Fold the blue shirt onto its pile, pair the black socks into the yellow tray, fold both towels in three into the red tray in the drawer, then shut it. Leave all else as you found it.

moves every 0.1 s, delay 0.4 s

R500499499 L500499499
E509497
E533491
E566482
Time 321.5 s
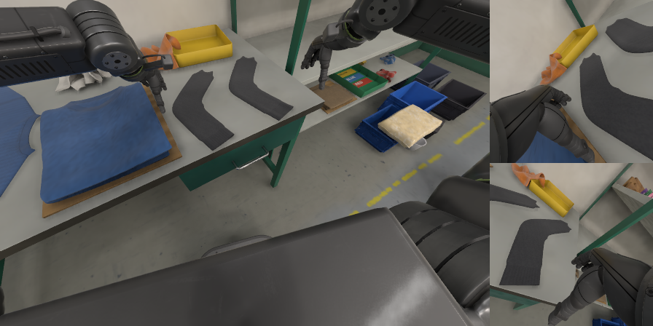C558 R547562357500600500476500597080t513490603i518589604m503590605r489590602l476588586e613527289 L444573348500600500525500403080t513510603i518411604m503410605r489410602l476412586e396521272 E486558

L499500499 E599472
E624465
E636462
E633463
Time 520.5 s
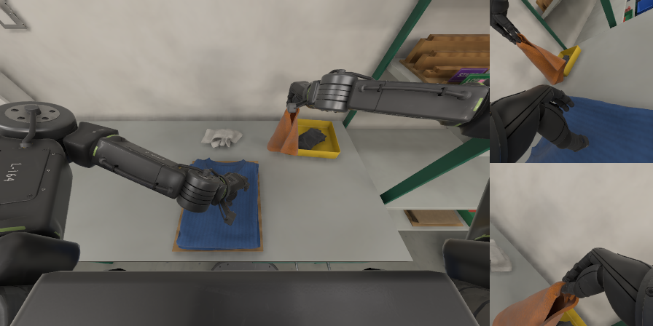C555 R539582365494594534484466593001t512530606i518542606m504544607r490539603l477540591e608537287 L495619303500600500436500423054t513494605i518427606m503427605r489426602l477425592e410553302 E500554

R499472498e499474500 L499473499e499474500
R500469498e499473500 L499469499e499472499
R500469498e500473500 L500469499e499472500
R500471499e500473501 L500471499e500472500
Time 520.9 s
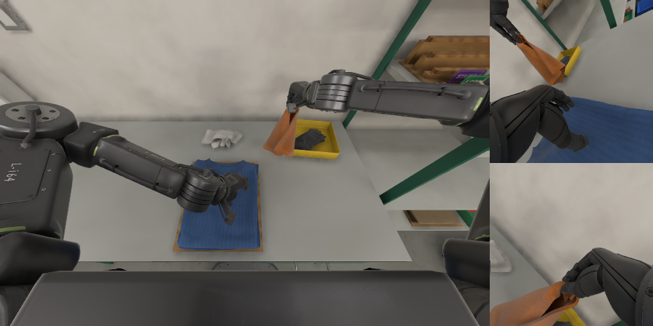C555 R539582365494594534484466593001t512530606i518542606m504544607r490539603l477540591e608537287 L495620303500600500436500423054t513494605i518427606m503427605r489426602l477425592e410554302 E500554

R499472499e499472501 L500472499e500472500
R499473499e499474501 L499474499e500473500
R499475499e499476501 L499475499e500475500
R500479499e500479501 L499480499e500479500
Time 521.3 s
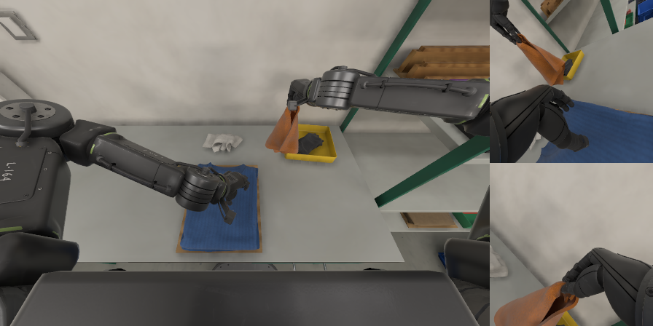C555 R539580365494594534484466593001t512530606i518542606m504544607r490539603l477540591e608537287 L495618303500600500436500423054t513494605i518427606m503427605r489426602l477425592e410553302 E500554

Re499484502 Le500486500
L500495499
hold
hold
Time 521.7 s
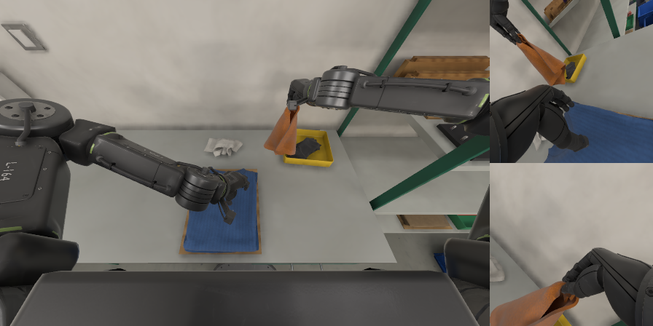C555 R539580365494594534484466593001t512530606i518542606m504544607r490539603l477540591e608536287 L495618303500600500436500423054t513494605i518427606m503427605r489426602l477425592e410552302 E500554

hold
R499498498
hold
hold
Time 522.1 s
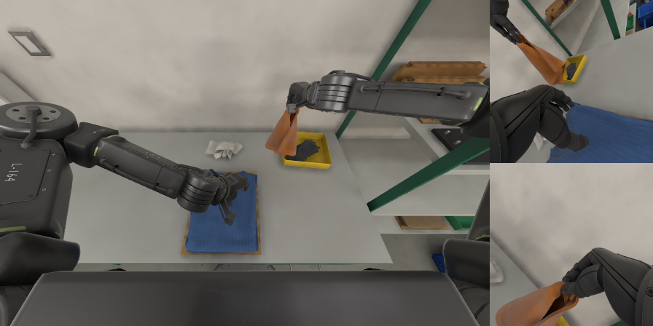C555 R539582365494594534484466593001t512530606i518542606m504544607r490539603l477540591e608536288 L495620303500600500436500423054t513494605i518427606m503427605r489426602l477425592e410553302 E500554

hold
hold
hold
hold
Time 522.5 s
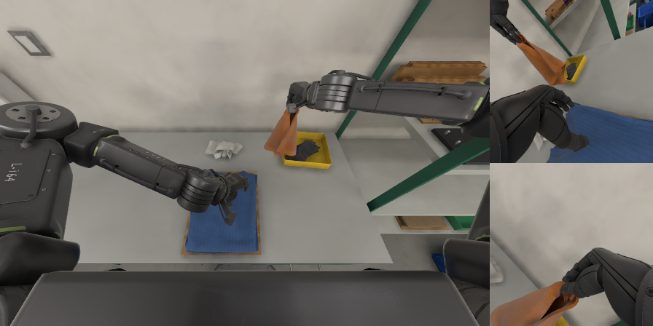C555 R539582365494594534484466593001t512530606i518542606m504544607r490539603l477540591e608536288 L495620303500600500436500423054t513494605i518427606m503427605r489426602l477425592e410553302 E500554

hold
hold
hold
hold
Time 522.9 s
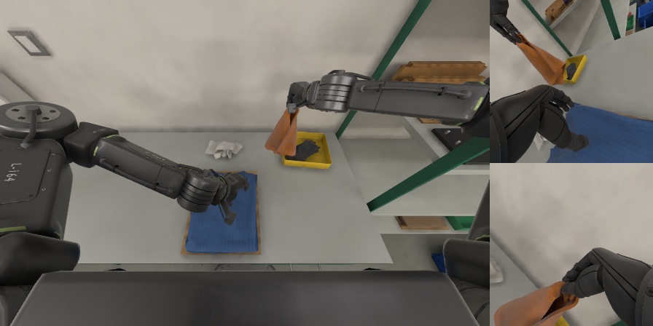C555 R539582365494594534484466593001t512530606i518542606m504544607r490539603l477540591e608536287 L495620303500600500436500423054t513494605i518427606m503427605r489426602l477425592e410553302 E500554

hold
hold
hold
hold
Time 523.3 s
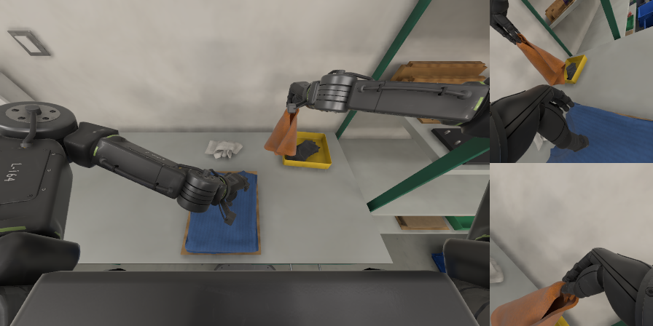C555 R539582365494594534484466593001t512530606i518542606m504544607r490539603l477540591e608536288 L495620303500600500436500423054t513494605i518427606m503427605r489426602l477425592e410553302 E500554

hold
hold
hold
hold
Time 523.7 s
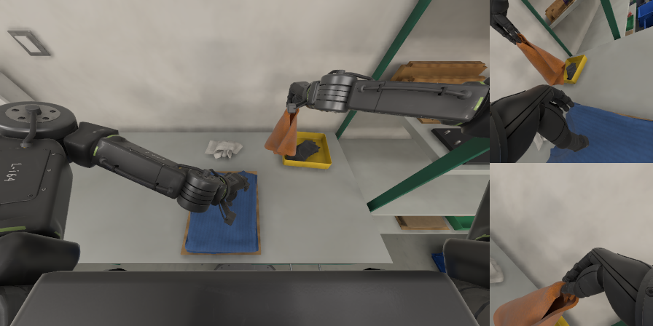C555 R539582365494594534484466593001t512530606i518542606m504544607r490539603l477540591e608536288 L495620303500600500436500423054t513494605i518427606m503427605r489426602l477425592e410553302 E500554

hold
hold
hold
hold
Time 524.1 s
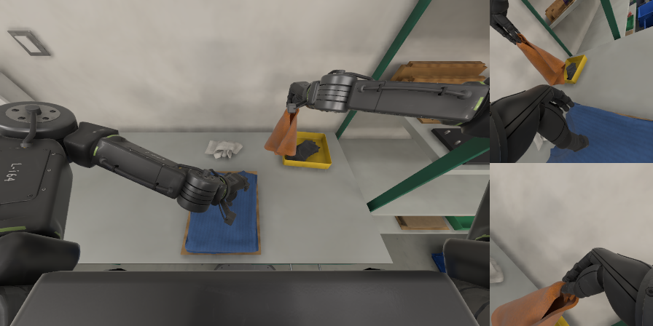C555 R539582365494594534484466593001t512530606i518542606m504544607r490539603l477540591e608536288 L495620303500600500436500423054t513494605i518427606m503427605r489426602l477425592e410553302 E500554

L499499503498499497500t500495500i500504500m500506500r500505500l500505500
L499499509496497494500t500490500i500510500m500510500r500511500l500510500
L498499516494495489500t500495500i500501500m500501500r500506500l500505500
L498500522492494485500t501484498i499507499m500504499r500505500l500504500
L497500526491493482500t500498500i500503500m500503500r500503500
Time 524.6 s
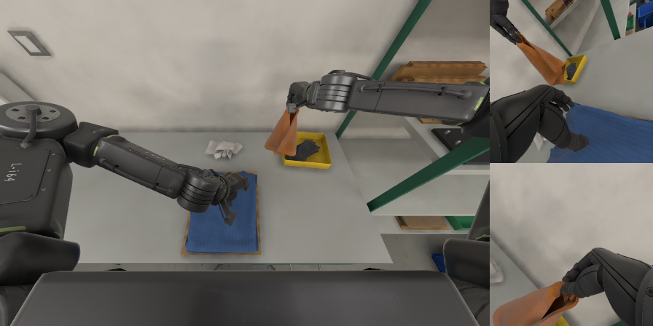C555 R539582365494594534484466593001t512530606i518542606m504544607r490539603l477540591e608536288 L495620303500600500436500423054t513494605i518427606m503427605r489426602l477425592e410553302 E500554

L498500527490492481500t500496499i500504499m500503499l500503500
L498500527490492481500t501486497i500510499m500507499
L499500526490492482500t500499500i500502500m500501500
L499500525490492482500t499504501i500499501m500501501
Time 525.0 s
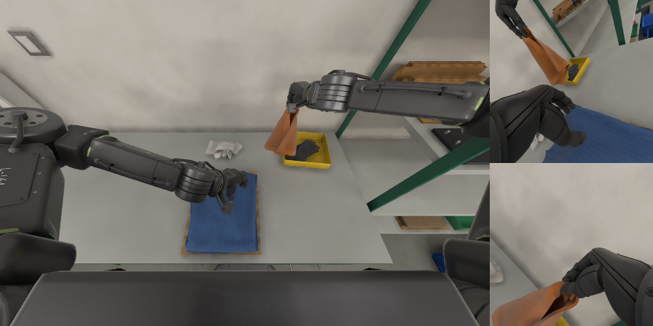C555 R539582365494594534484466593001t512530606i518542606m504544607r490539603l477540591e608536288 L495620306508600495439501421042t513487605i518432606m503433606r489434603l477433592e404554299 E500554

L499500524490492482500e493506493
L500500524490492481500i500498500e495506495
L500501524490492481500
L501501523490492481500
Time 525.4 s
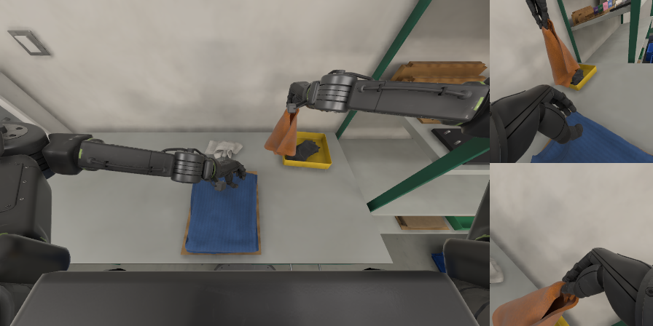C555 R539582365494594534484466593001t512530606i518542606m504544607r490539603l477540591e608536288 L496620316532593484448503415022t514474603i518441605m503439604r489437603l477435592e398557294 E500554

L501501522490492482500
L501501521491491482500
L501502521492491481500
L503503521494491481500
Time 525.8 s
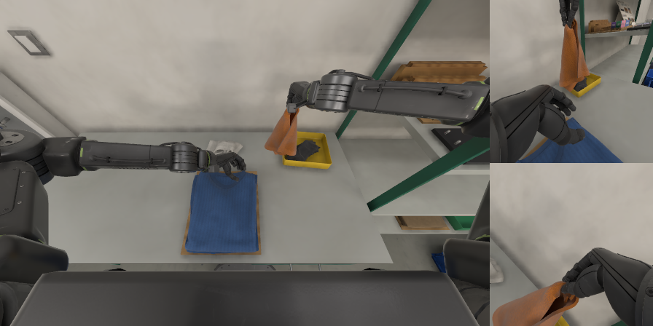C555 R539582365494594534484466593001t512530606i518542606m504544607r490539603l477540591e608536287 L497619324550584477455503411033t512483605i518437606m503438606r489437603l477435592e396559292 E500554

L505505521496491480500
L507506522497490480500
L509508522497490480500
L510509522497490480500
